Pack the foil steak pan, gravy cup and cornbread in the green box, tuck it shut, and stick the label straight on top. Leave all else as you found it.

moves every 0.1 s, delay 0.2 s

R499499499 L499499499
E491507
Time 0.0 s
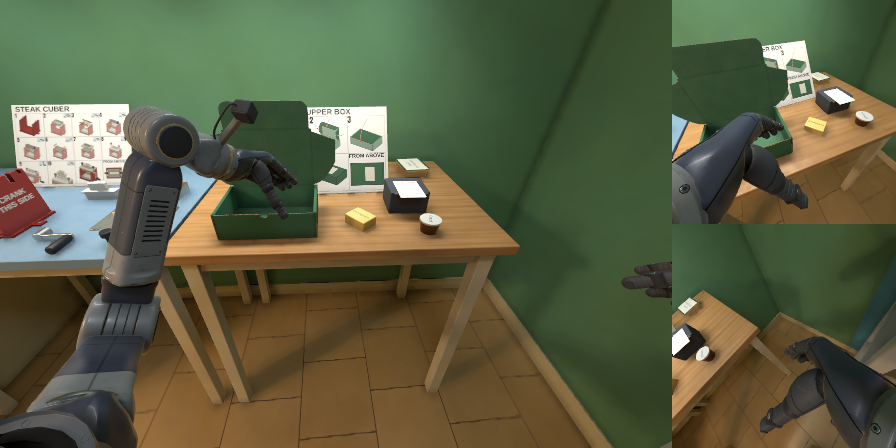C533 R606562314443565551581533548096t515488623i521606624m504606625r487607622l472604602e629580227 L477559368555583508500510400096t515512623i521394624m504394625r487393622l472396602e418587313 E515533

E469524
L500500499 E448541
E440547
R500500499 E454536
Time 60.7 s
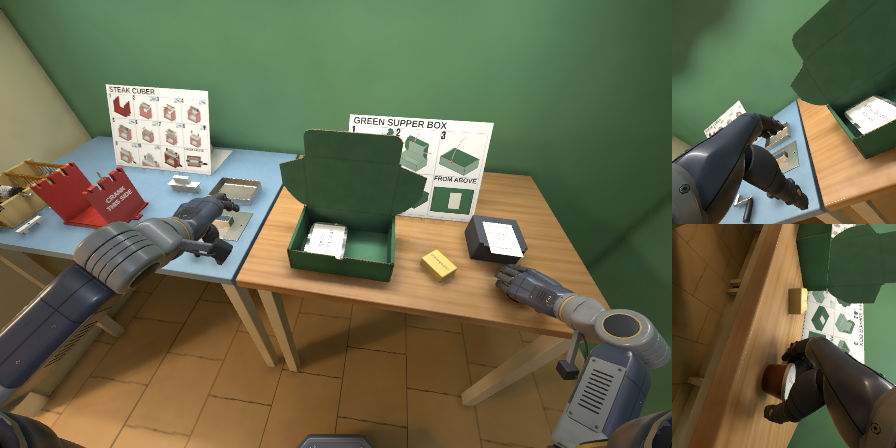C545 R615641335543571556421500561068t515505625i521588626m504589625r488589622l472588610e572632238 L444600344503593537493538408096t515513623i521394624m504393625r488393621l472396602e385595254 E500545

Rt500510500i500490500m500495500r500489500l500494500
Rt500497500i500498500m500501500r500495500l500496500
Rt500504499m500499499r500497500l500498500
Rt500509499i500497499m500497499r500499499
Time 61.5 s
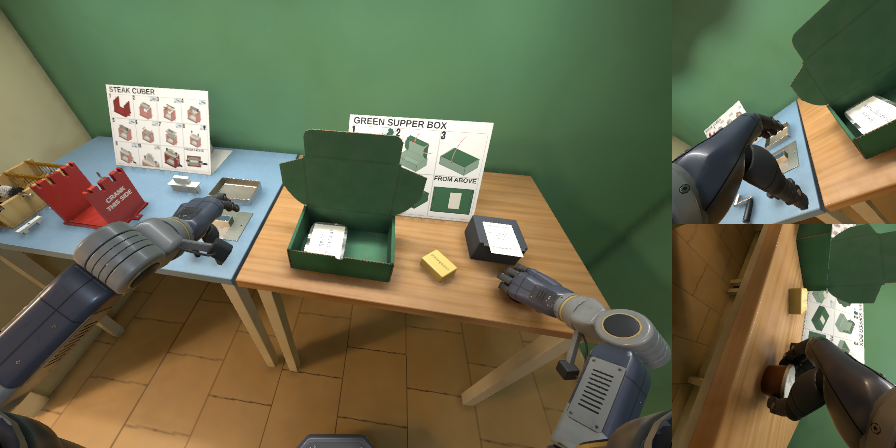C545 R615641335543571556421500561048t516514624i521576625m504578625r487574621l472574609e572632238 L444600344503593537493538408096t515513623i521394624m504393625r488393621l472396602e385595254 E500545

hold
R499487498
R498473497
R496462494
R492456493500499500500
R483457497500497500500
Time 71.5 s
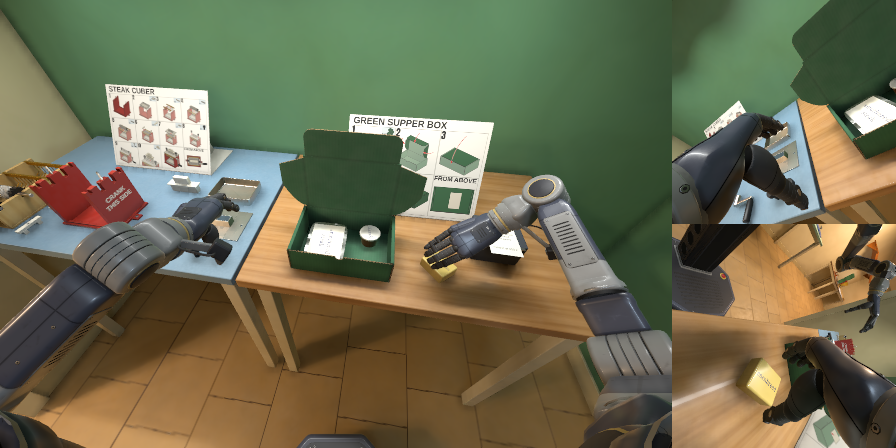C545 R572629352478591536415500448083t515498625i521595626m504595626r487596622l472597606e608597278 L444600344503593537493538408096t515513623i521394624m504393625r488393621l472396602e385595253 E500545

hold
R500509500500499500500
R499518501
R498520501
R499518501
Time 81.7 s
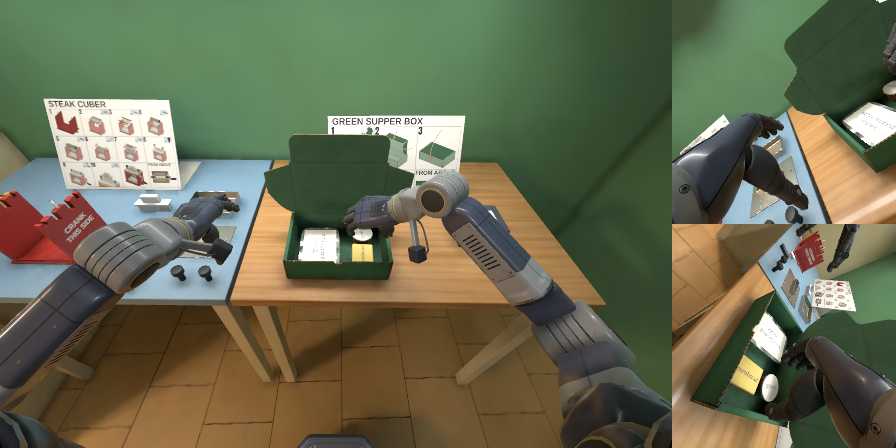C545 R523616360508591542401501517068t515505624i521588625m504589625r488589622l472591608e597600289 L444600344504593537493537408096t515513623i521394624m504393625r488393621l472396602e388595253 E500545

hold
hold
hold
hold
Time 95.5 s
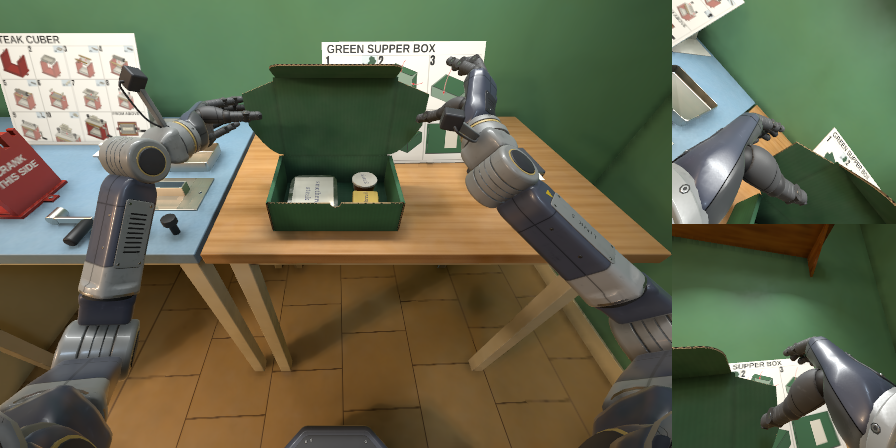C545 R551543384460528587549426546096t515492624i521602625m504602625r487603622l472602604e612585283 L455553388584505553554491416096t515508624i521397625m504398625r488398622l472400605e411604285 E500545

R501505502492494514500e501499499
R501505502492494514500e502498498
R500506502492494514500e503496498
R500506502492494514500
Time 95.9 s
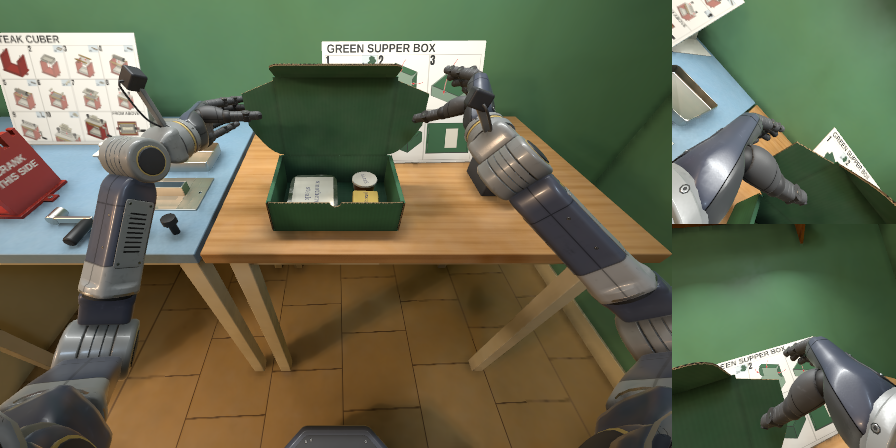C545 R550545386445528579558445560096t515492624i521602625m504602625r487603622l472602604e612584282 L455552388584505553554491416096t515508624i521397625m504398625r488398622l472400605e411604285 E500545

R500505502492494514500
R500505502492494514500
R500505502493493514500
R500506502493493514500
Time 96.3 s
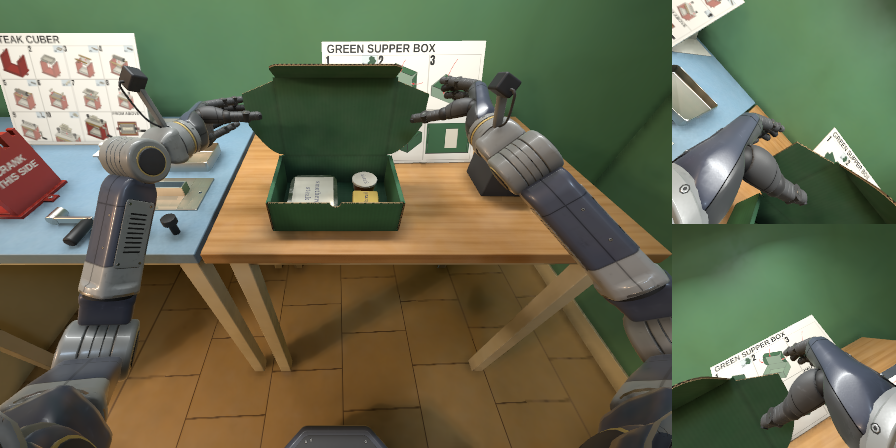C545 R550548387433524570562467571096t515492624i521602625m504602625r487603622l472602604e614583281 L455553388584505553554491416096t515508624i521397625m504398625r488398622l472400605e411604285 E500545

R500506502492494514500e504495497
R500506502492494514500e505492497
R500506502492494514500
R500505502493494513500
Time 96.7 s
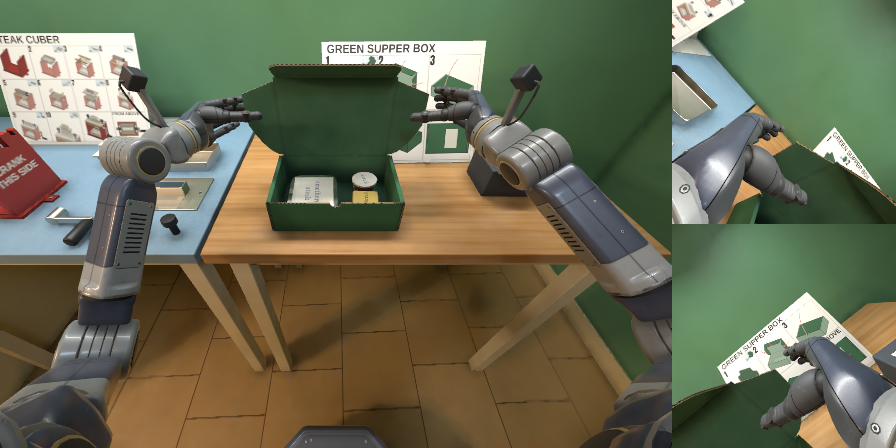C545 R549550388422515560559489580096t515492624i521602625m504602625r487603622l472602604e615582280 L455553388584505553554491416096t515508624i521397625m504398625r488398622l472400605e411604285 E500545

R500504501494495511500
R500503500496497507500
hold
hold
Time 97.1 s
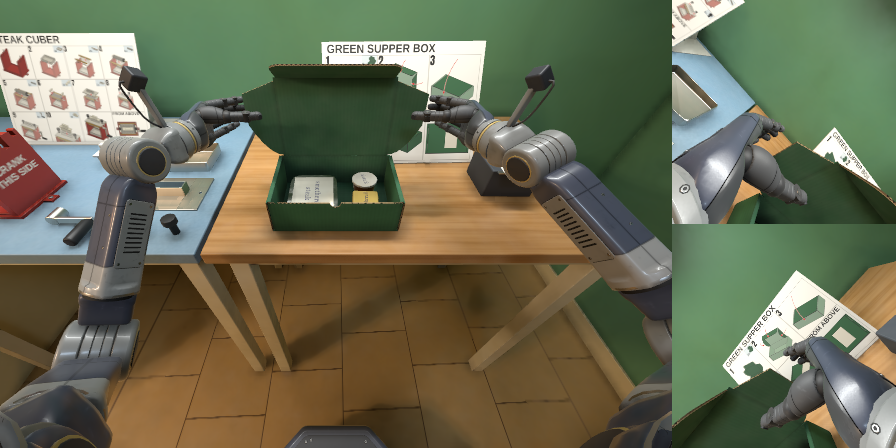C545 R549552389415506552553508585096t515492624i521602625m504602625r487603622l472602604e616580279 L455553388584505553554491416096t515508624i521397625m504398625r488398622l472400605e411604285 E500545

hold
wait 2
R498499499 L499499499
L498499499
hold
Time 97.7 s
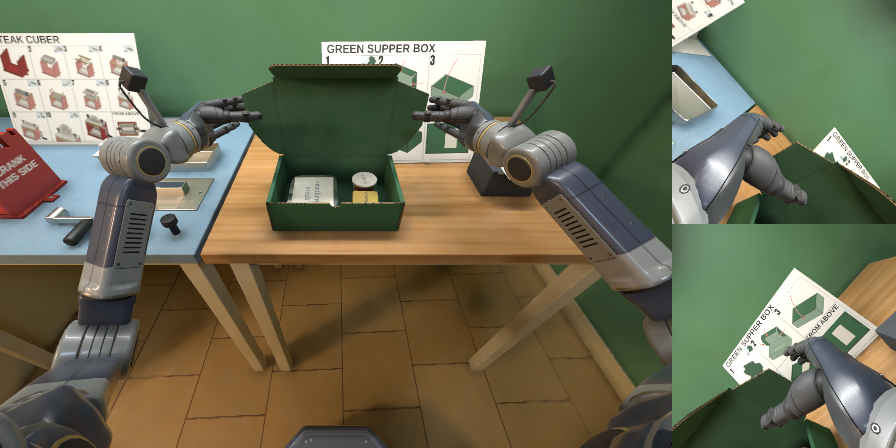C545 R549553389415505552552509585096t515492624i521602625m504602625r487603622l472602604e616580279 L455553388584505553554491416096t515508624i521397625m504398625r488398622l472400605e411604285 E500545

hold
hold
R488499498500501499500 L512499498500499500500
R476500497500502499500 L524499498500497501500
R471500496500505500500e481516518 L528500497500495501500
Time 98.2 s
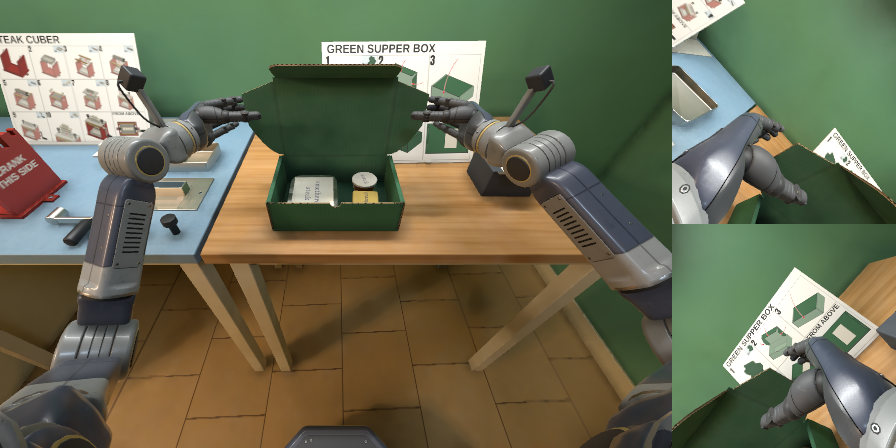C545 R549553389415505552552509585096t515492624i521602625m504602625r487603622l472602604e616580279 L455553388584505553554491416096t515508624i521397625m504398625r488398622l472400605e410604285 E500545

R473500495500508499500e478516519 L526500495500492501500
R480499491500512498500e477518517 L519500491500488501500
R487499488500516499500e477517515 L513500488500484502500
R489499486501518499500e477512516 L512500486500483502500
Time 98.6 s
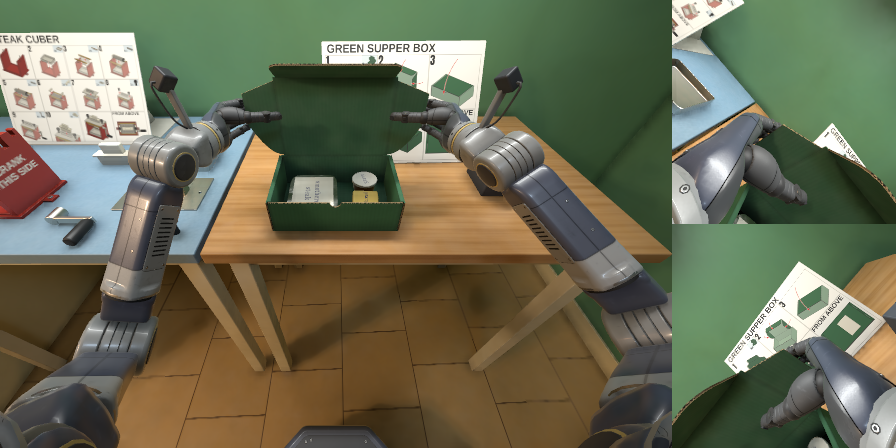C545 R538553387419507558559509581096t515492624i521602625m504602625r487603622l472602604e609586285 L465553387580507560560492421096t515508624i521397625m504398625r488398622l472400605e417606288 E500545

R487500485501517498500i499498501 L515500486500483502500i500503501
R483500486500517498500i499496501 L518500486500483502500
R479500487500516498500 L521499487500484502500i499505501l500499499e523496513
R478500489500514498500i500496501 L521500489500486501500e521494513
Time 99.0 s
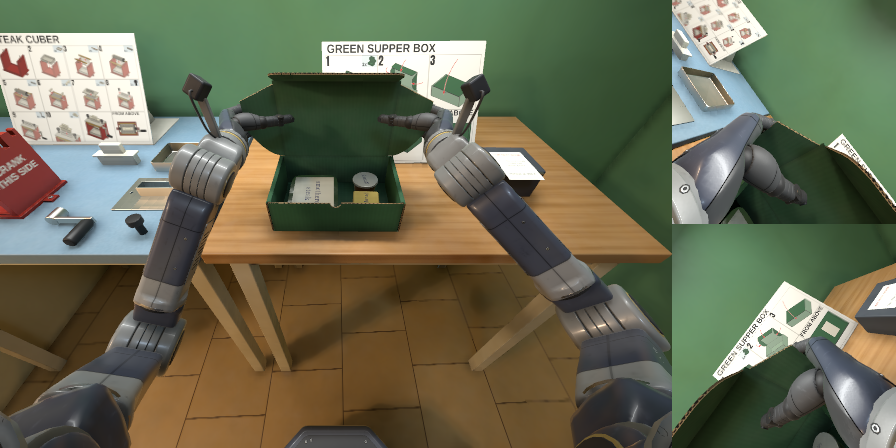C545 R535553383437508577578507562096t515492624i521606624m504602625r487603622l472602603e599591292 L468553383561509579579493439096t515508624i521395624m504397625r488398622l472399604e426609291 E500545

R478501491500511498500 L521501491500489501500i499503501
R479501493500507499500i500502499 L520500493500493501500
R481500494500503499500i500504498e483493512 L518500495
R483500496500501499500i500505498e488493509 L516500496500499500500i501501500
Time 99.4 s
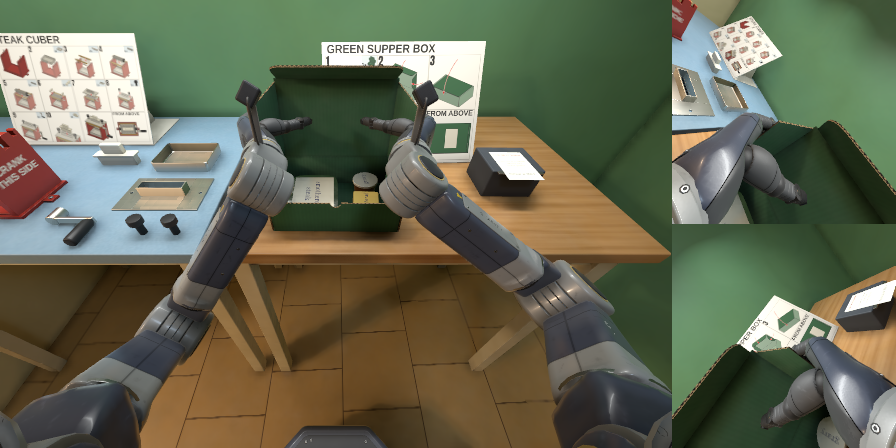C545 R528553379456509589590505544093t515492624i521597627m504602625r487603622l472602604e587590301 L476553378543509590590495457095t515508624i520399625m504397625r488398622l473400604e436607296 E500545

R485500497i501505498 L514499496l499497498
R489500497 L509499497i501501500
Lm500501500
Ri500500499m500498501 L503500499l499497499
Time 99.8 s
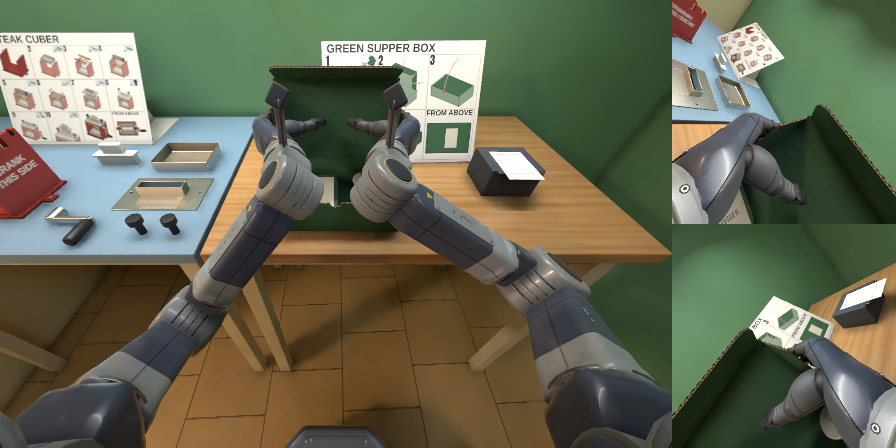C545 R521553377459509591591505541096t515491624i521602625m504603625r487603622l472602604e581587305 L482553377540509591592495461096t515508624i521398625m504397625r488398622l473401605e440606298 E500545

Lm500502500
Ri500500499m500497501
Ri501501499m500496501
R499499499t500506500m500499500r500495500l500497502 L500500500500502501500t500493501i501499500m500501500r500504500l500502501
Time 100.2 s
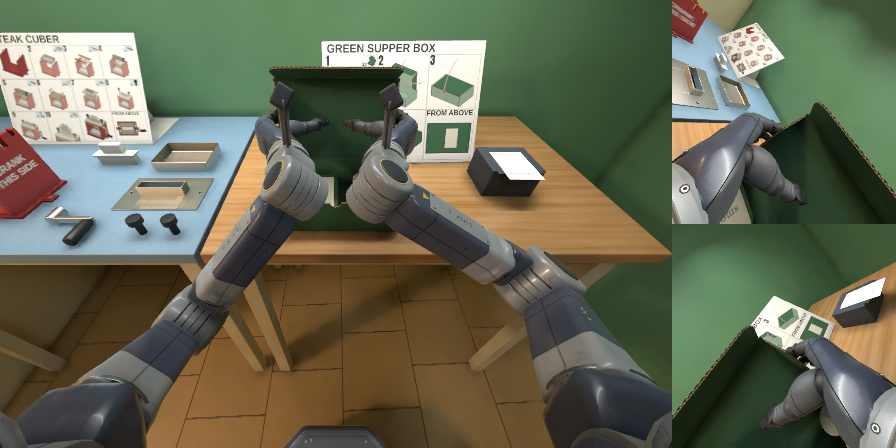C545 R521553377459509591591505540096t515491624i521604625m504605625r487603622l472602604e580587305 L483553377539509592592495461096t515508624i521398625m504396625r488398622l472399604e441606298 E500545

R508499500500495500500t500513500r500488500l500492504 L490500500500505500500t500486500r500511500l500507503
R520499501500491500500t500513500i500501500r500493500l500491504 L479500500500508500500t500487500r500511500l500507503
R529500500499488501500t500512500i500501500r500503500l500489504e538510474 L471499499500512499500t500490499i500499499r500498500l500506503e471509484
R532499498499486501500t500514500m500501500l500494502e542510467 L467499498499514499500t500487500l500509503e467509480
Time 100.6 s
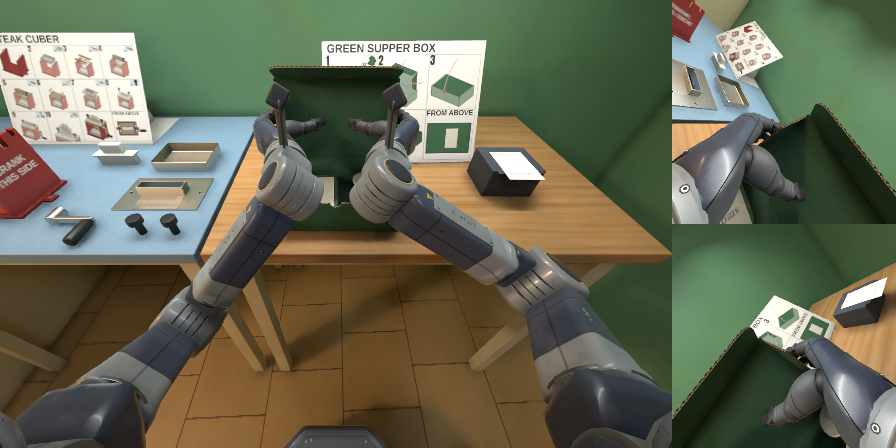C545 R524553377455509589590505544087t515501624i521602625m504604625r487597621l472596606e586590302 L480553377543509590590495457086t515499625i521397625m504397625r488403622l472403606e437608296 E500545

R533498496499484500500t500506500i500498500m500498500r500501500l500506498e541508463 L466498497499515500500t500494500i499502500m500502500r500498500l500501500e468507480
R531498496498484499500t501517498i499489502m500492500r500498500l500507497e538502464 L468498497498516501500t501483499i500508502m500508501r500501500l500496499e468502483
R525497498496485495500t502528494i499481502m500486500r501496501l500505498e533489473 L474496498496515504500t500495500i500503499m500508500r500507500l500507501
R520494500494486492500t499503500i500494499m500494500r500494500l500485502e529476481 L480494499494513508500i500504498m500512500r500511500
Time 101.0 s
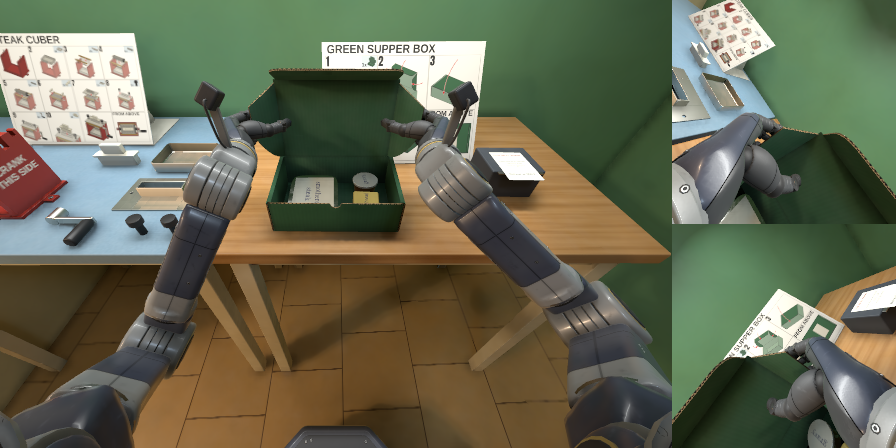C545 R535553376439510579580506560075t515513624i521603625m504604625r487601622l472591609e600593291 L468553376559510580581494441073t515487624i521401626m504398625r488400622l472410609e426611289 E500545

R516494500493488490500i501495498m500490500r500489500l500487503e525469487 L484494500492512510500i500503498m500511500r500511500
R513494500492489489500i501496499m500488500r500490499l500490502e521466491 L487494500492512510500i500508499m500512500r500511500l500505500
R512495501492489489500i500489500m500488500r500489500l500494500e515467494 L488494500492511511500i500511500m500512500r500511500l500504500
R512494501492489489500i500488500m500488500r500488500e511469496 L488495501492511511500i500511500m500507500r500510500l500504500
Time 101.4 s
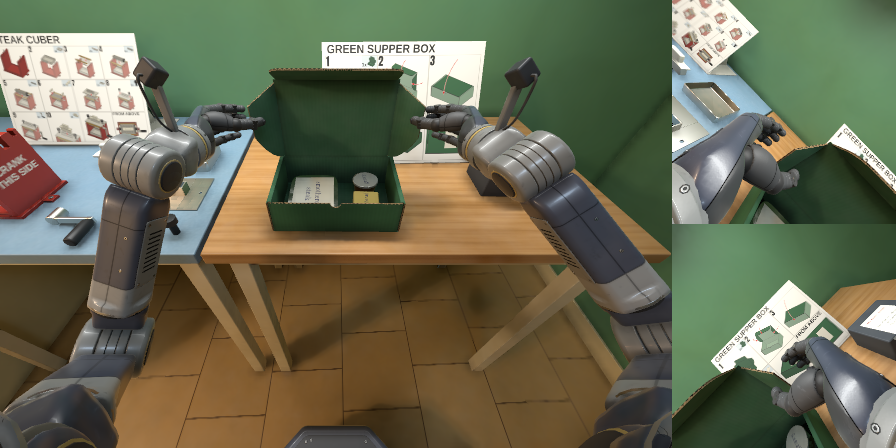C545 R544552376426523563566504575052t515524623i521590626m504592625r487593622l472584609e613584281 L459552376573523565567496426057t515482624i521408625m504411625r488412622l472417610e413604288 E500545

R511494501492489489500t501514498i500494500m500499500r500494500l500501500e508471498 L488494501492511511500i500510500m500505500r500505500
R511494501492490489500t501500500i500497500m500497500l500499500 L488494501492511511500i500505500m500503500r500503500
R511494502492489489500t501506499i500495499m500497499r500497500 L488494502492511511500t500498500i500502500m500502500
R511495505492489490500t500492501i500498500m500496500 L488495505492510510500t501484497i500507499m500505499
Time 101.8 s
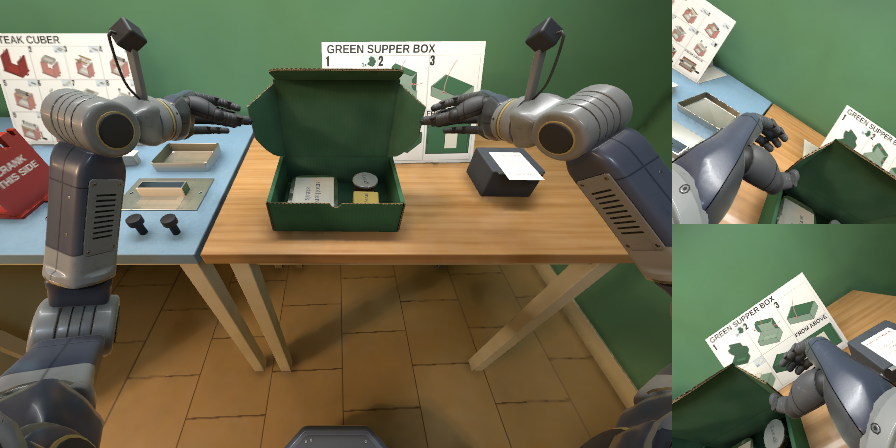C545 R549551376422542547553504585042t515521624i521577625m504578625r487579622l472579609e618570279 L454550376577542548554496416046t515482624i521421626m504422625r488423622l473421610e405593291 E500545

R511496515493489493500 L489496515493510507500t500499500i500501500m500501500
R509498524494490496500 L491497524494510503500t500504500
R501500527495492499500t500498500 L498500527495507501500i500498500
R494500525497495501500 L505501525497504500500
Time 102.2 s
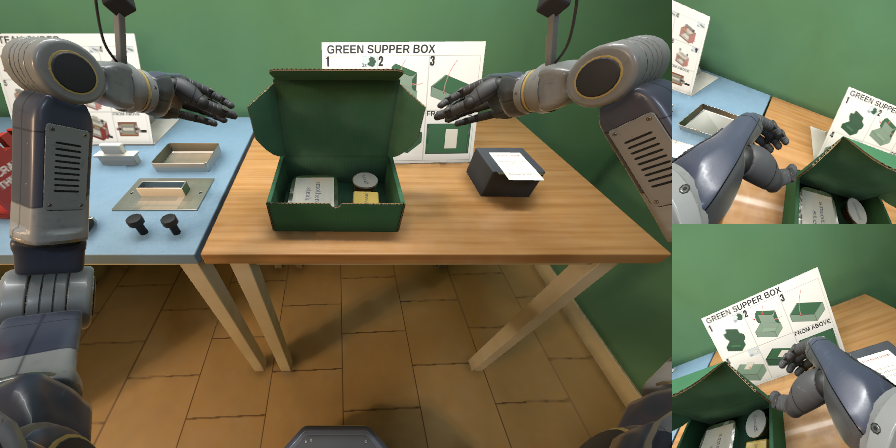C545 R554549379423557528539508592040t515520624i521575625m504575625r487577622l472578609e617562284 L449549379576558529540492409032t516473623i521427625m504426625r488424622l473422610e403580295 E500545

R491500519 L509500519499502499500
R490499513500500500500 L510499513500501499500
R494499506e493495507 L506498506
Re499496501
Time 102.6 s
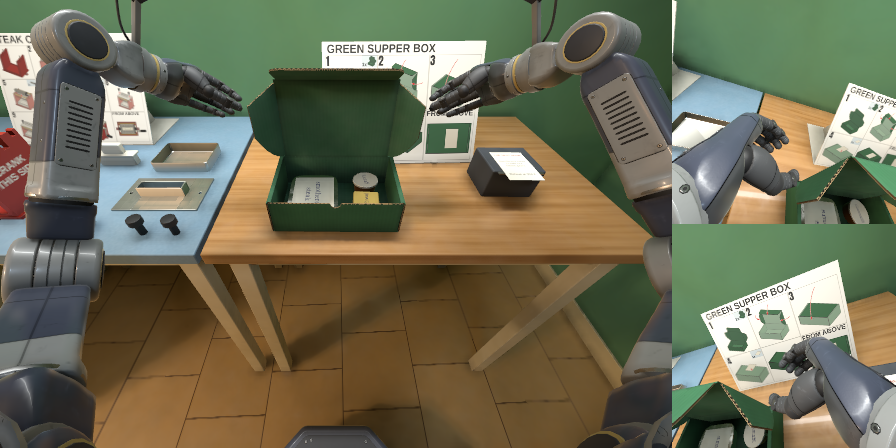C545 R553549390421559518531513594042t515518624i521575625m504575625r487576622l472578609e609559293 L450549389578559519532487406042t515482624i521425625m504425625r488424622l473422610e407573300 E500545

R500499498
R500499498500500500500
R499500497 L501501497
R495500492 L505500492
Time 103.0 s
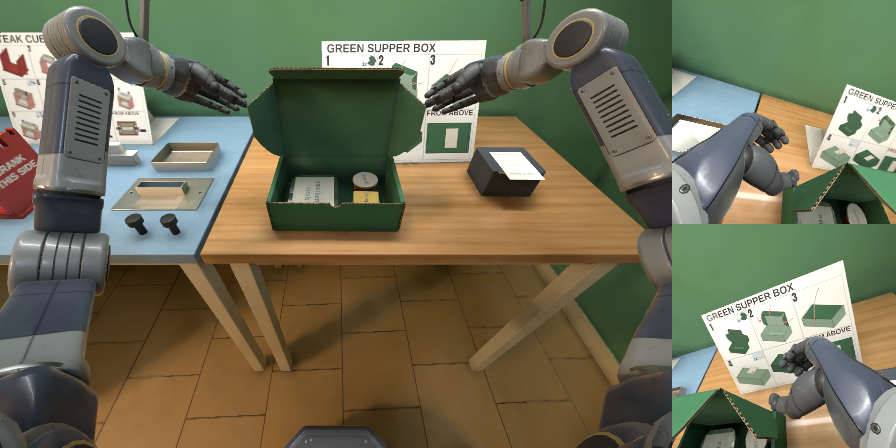C545 R551549392421559518531513594042t515518624i521575625m504575625r487576622l472578609e608557294 L452549391579559519532487406042t515482624i521425625m504425625r488424622l473422610e409572302 E500545

R492500487 L508499487
R492499486 L508499486
R492499487 L508499487e496502497
R491499489 L508500489
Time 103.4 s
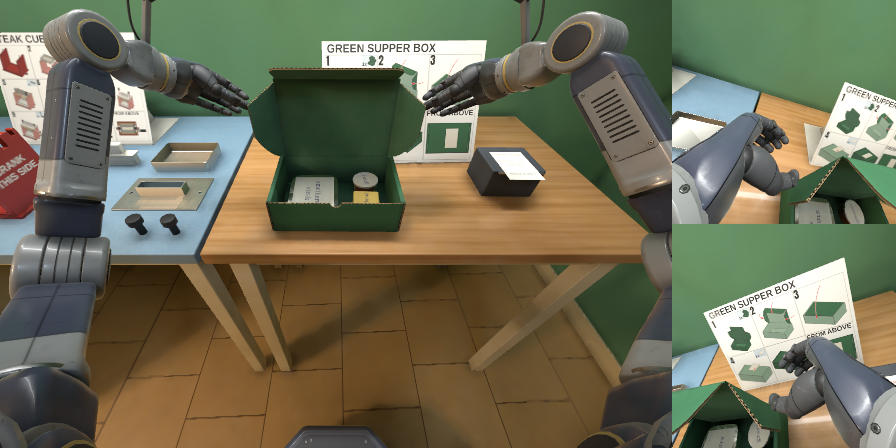C545 R549549389421559518531513594042t515518624i521575625m504575625r487576622l472578609e609558293 L454549388579559519532487406042t515482624i521425625m504425625r488424622l473422610e408573301 E500545

R491500491499499500500 L509500491
R489500494498497501500 L511500494498502499500
R488500497498496502500 L512500497497505498500t500500501
R488500501497495502500 L512500501497506498500
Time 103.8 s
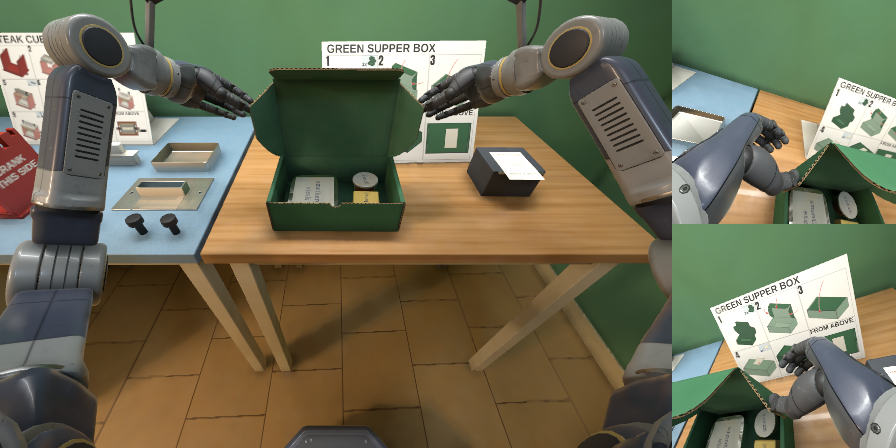C545 R546549384421559517531514594042t515519624i521575625m504575625r487576622l472578609e610558292 L458549384578559519533487406042t515482624i521425625m504425625r488424622l473422610e407575300 E500545

R488500503496494502500 L511501504497506498500
R488500505496494502500t500499501 L511500505496505498500
R489500506497495502500 L511500506496505498500
R489501506497495502500 L511500506497505498500
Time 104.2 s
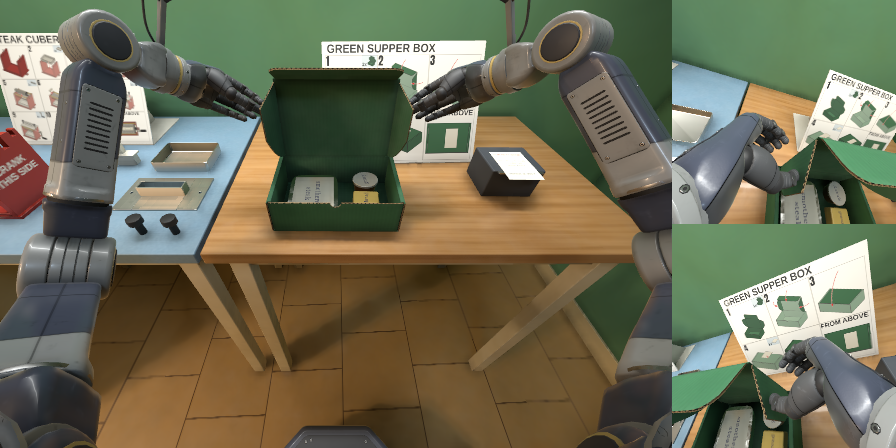C545 R541549384418557508523519595042t515519624i521575625m504575625r487576622l472578609e607558295 L463549384581557510524481405042t515481625i521425625m504425625r488424622l473422610e410573303 E500545

R489501505497496501500t501500500 L511501505498504499500
R487500503498497501500 L513500503498503499500
R486500502t502501500e493496505 L513500502
R485500501499499500500 L514500501499501499500t502500499
